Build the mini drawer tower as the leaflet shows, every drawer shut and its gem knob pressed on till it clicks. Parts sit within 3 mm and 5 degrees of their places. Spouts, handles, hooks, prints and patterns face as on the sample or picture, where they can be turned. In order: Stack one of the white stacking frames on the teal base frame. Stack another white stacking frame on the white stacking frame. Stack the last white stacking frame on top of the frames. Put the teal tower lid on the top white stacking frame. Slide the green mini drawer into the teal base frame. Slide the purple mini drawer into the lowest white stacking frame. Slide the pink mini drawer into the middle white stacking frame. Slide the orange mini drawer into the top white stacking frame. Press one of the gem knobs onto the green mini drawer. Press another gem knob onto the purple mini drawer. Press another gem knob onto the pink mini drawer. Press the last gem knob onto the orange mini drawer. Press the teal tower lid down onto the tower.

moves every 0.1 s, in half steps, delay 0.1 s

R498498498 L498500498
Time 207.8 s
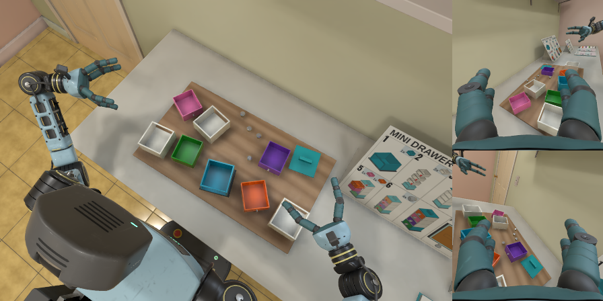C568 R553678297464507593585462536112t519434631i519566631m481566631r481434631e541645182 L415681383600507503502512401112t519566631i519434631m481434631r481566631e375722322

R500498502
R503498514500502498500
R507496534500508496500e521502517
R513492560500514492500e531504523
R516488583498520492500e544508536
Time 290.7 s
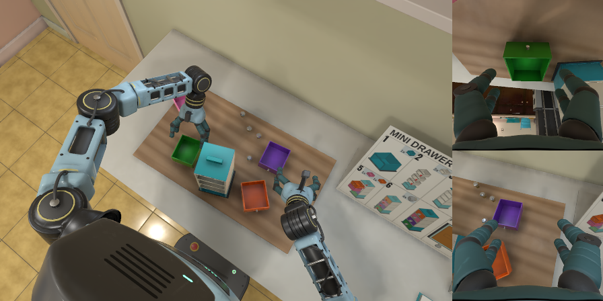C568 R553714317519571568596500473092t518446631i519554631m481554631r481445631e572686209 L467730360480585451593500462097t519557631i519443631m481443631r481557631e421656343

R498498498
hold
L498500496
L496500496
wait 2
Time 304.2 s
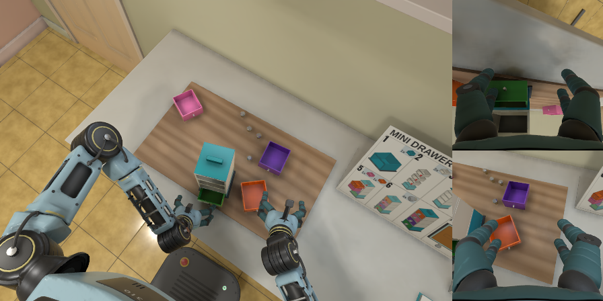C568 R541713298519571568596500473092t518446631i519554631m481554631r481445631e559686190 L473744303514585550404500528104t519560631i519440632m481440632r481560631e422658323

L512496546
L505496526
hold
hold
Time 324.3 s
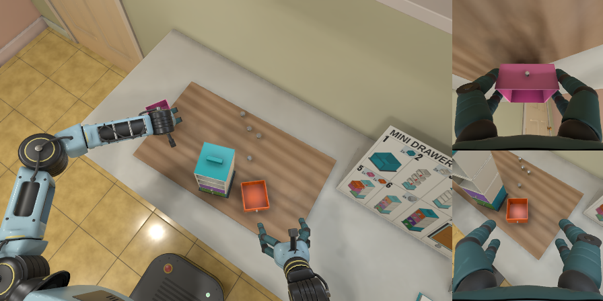C568 R535703278494573568599499510097t518443631i519556631m481556631r481443631e551686168 L440734378481586547409502459078t519547631i519452632m481452631r481547631e387666319

hold
hold
hold
L492496496
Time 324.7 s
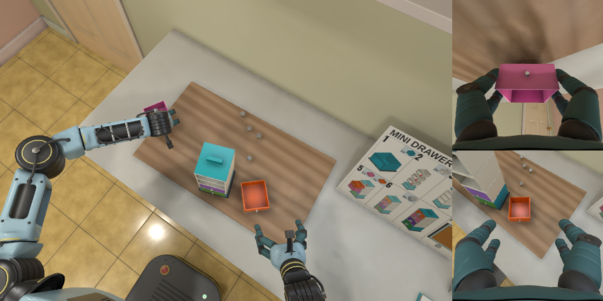C568 R536704278493573568599500510097t518443631i519556631m481556631r481443631e549686167 L440735378480586546409501459078t519547631i519452632m481452631r481547631e385666318

hold
hold
hold
hold
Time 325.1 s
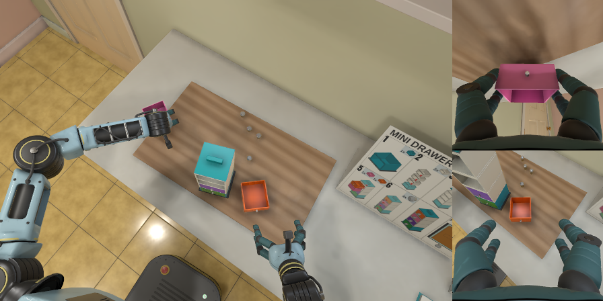C568 R534704277493573568599499510097t518443631i519556631m481556631r481443631e549686167 L439734378480586547409501459078t519547631i519452632m481452631r481547631e385666318

hold
hold
L499498482500504498500
L504498464500510496500
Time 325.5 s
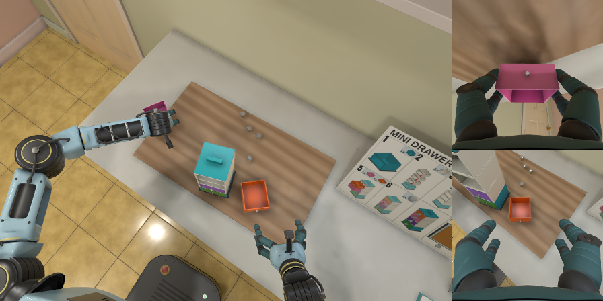C568 R535704277493573568599500510097t518443631i519556631m481556631r481443631e549686167 L440735378480586547409501459078t519547631i519452632m481452631r481547631e385666318

L509496436498516492500
L512494411497522488500
L513492391497526488500
L515494379497528488500
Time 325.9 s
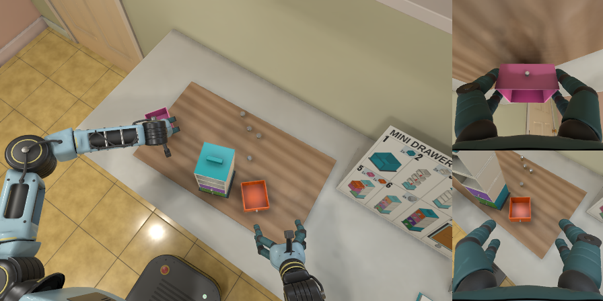C568 R535704277493573568599500510097t518443631i519556631m481556631r481443631e549686167 L441734369487587548406505467078t519547631i519452632m481452631r481547631e378665317

L515494373496528490500e458494494
L515494371496526490500e466494493
L514494369496524494500e482494497
Re502500502 L514494369498524496500e496498498
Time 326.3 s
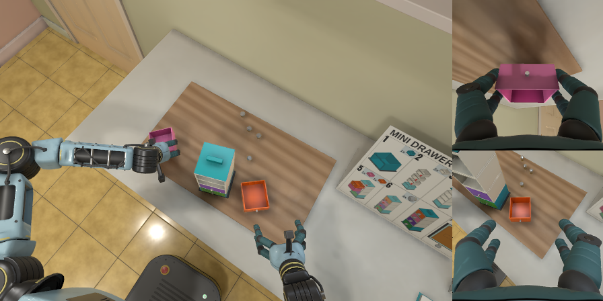C568 R535704277493573568599500510097t518443631i519556631m481556631r481443631e549685167 L445733347502588547402511483078t519547631i519452632m481452631r481547631e370664316

L519492371498522498500e510500504
Re500508504 L521490373498522500500e526498505
L525486373498520500500e542498508
L527484373500520502500e560498509
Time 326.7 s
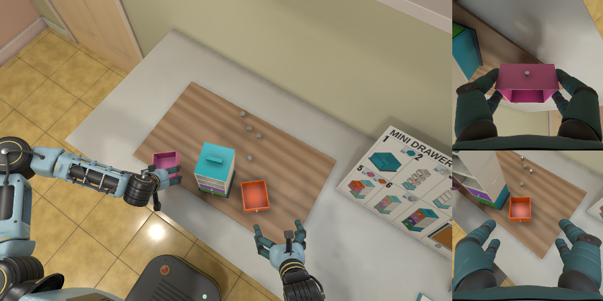C568 R535704277493573568599500510097t518443631i519556631m481556631r481443631e549685167 L448732325510588546401513496078t519547631i519452632m481452631r481547631e371663316

L531478375500518504500e578498509
L535474378502518506500e596494506
L543470392502518508500e610488497
L554464410504520508500
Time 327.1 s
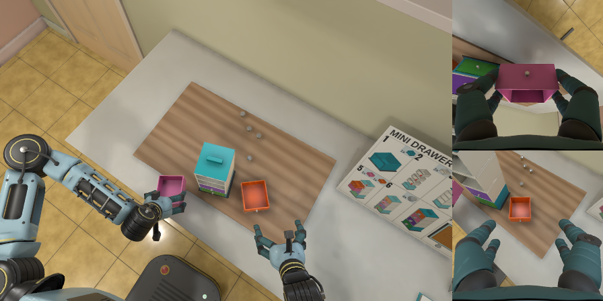C568 R535704277493573568599499510097t518443631i519556631m481556631r481443631e549686167 L454728303513588545401511508078t519547631i519452632m481452631r481547631e383663318

L571458433506520508500
L582454456508518508500
L591454482510516508500
L590458500510514506500
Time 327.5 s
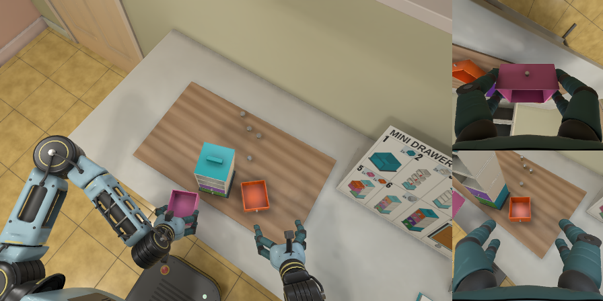C568 R535704277493573568599500510097t518443631i519556631m481556631r481443631e549687167 L466722290514587547402505520078t519547631i519452632m481452631r481547631e403660315

L574466509508512504500
L553474512506510502500
L528484509
hold
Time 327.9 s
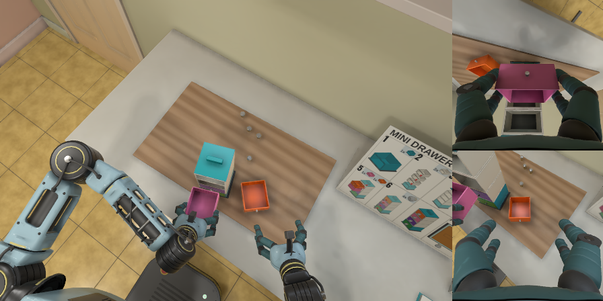C568 R535704277493573568599500510097t518443631i519556631m481556631r481443631e549687167 L480715291514585551404500527078t519547631i519452632m481452631r481547631e414657311

hold
hold
L496500500502500500500
hold
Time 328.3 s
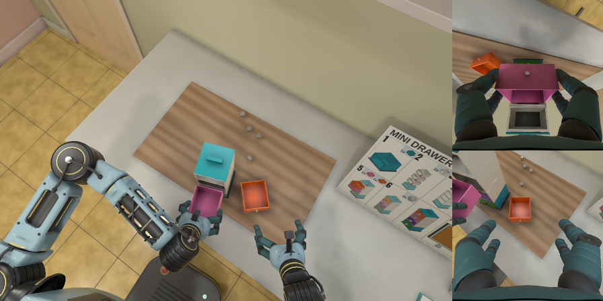C568 R535704277493573568599500510097t518443631i519556631m481556631r481443631e549687167 L482714291515585551404500528078t519547631i519452632m481452631r481547631e414656311

L498500504
L501502512
L503504526
L506504540
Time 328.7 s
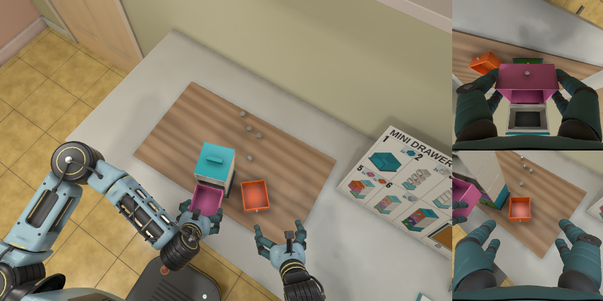C568 R535704277493573568599500510097t518443631i519556631m481556631r481443631e549687167 L482715293515584552404500528078t519547631i519452632m481452631r481547631e414656311

L510500550
L512500554e484494507
L512498550
L510498544500500498500
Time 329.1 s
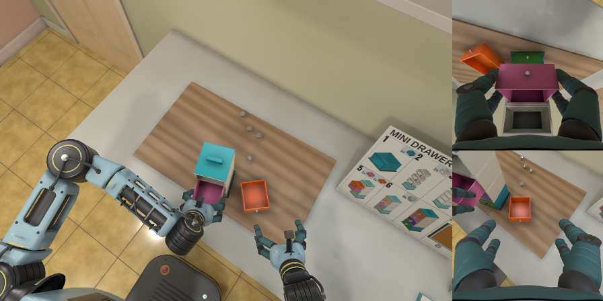C568 R535704277493573568599500510097t518443631i519556631m481556631r481443631e549686167 L484715302515585551404500528078t519547631i519452632m481452631r481547631e411657312

L507498532
hold
hold
hold
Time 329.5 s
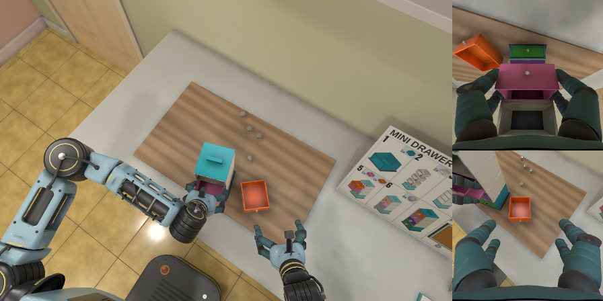C568 R535704277493573568599500510097t518443631i519556631m481556631r481443631e549686167 L486715307515585551404500528078t519547631i519452632m481452631r481547631e410656313

hold
L496500500t500492500i500512500m500513500r500488500
Lt499500500i500501500m500501500r500501500
Lt500502500i500498500m500498500r500502500
L496500496t500504500i500496500m500496500r500504500
L493500480t500511500i500489500m500490500r500510500
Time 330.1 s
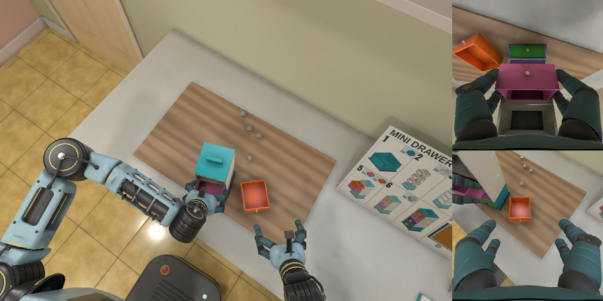C568 R535704277493573568599500510097t518443631i519556631m481556631r481443631e549686167 L486715307515584551404500528082t518548631i519450631m481450631r481549631e410656313

L486500461t500513500i500488500m500487500r500512500
L477500439t500508500i500493500m500492500r500508500
L469502429
L457508438
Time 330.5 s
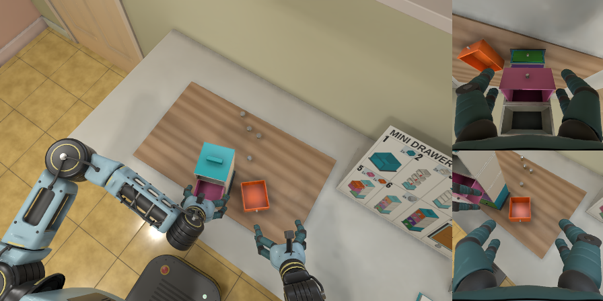C568 R535704277493573568599500510097t518443631i519556631m481556631r481443631e549686167 L484716301515584551404500528105t519561631i519439632m481439631r481560631e411656312

L448514460500500502500m500501500
L443520488
L446520512
L465512536e459498514
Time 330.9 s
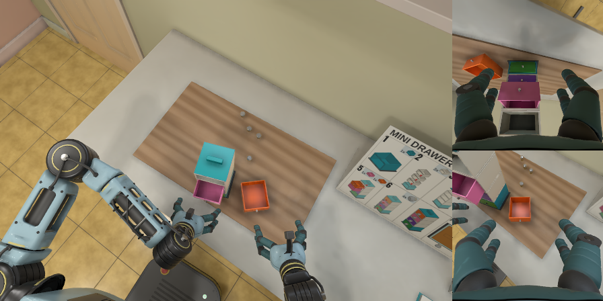C568 R535704277493573568599500510097t518443631i519556631m481556631r481443631e549686167 L476718293515584552404500528105t519561631i519440632m481440631r481560631e410658313

L488504553e464490510
L509496566e472494507
L517492571e478498505
L515494561e480496505
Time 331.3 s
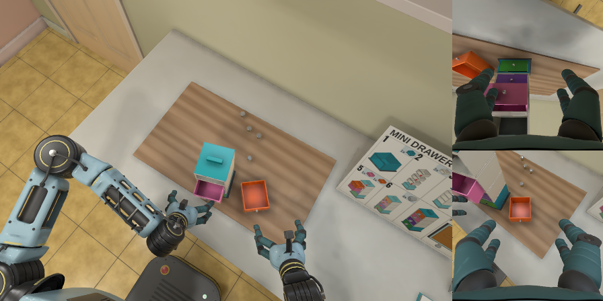C568 R535704277493573568599500510097t518443631i519556631m481556631r481443631e549686167 L473719301515584551404500528105t519561631i519440632m481440631r481560631e403657315

L510496546e488498503
L503498524
L500498510
hold
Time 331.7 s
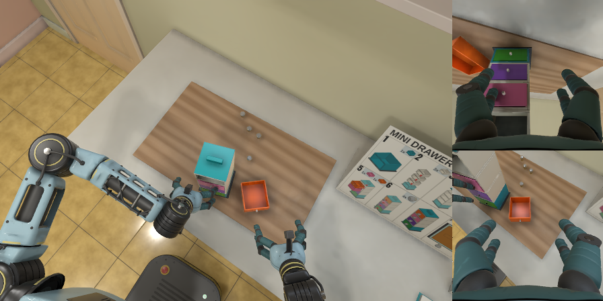C568 R535704277493573568599500510097t518443631i519556631m481556631r481443631e549686167 L475719310514585551404499528105t519561631i519440632m481440631r481560631e400657316

hold
hold
R494510510 L493498488
R489522522 L489498476
R482542543 L479500471500500498500
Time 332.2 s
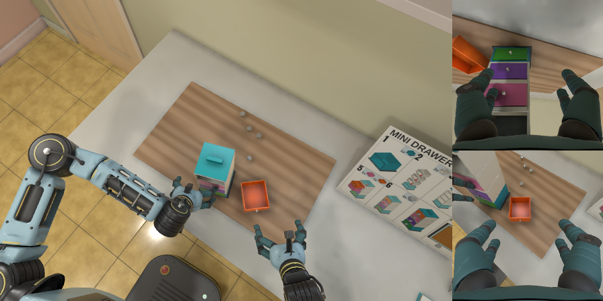C568 R535704278493573568599500510097t518443631i519556631m481556631r481443631e549686168 L475719310515584552404500528105t519561631i519440632m481440631r481560631e400657316

R474558557 L467502475498500498500
R467572573 L447504488496502496500
R463578582500498500500 L430504505494504494500
R463578582 L419500523494506494500
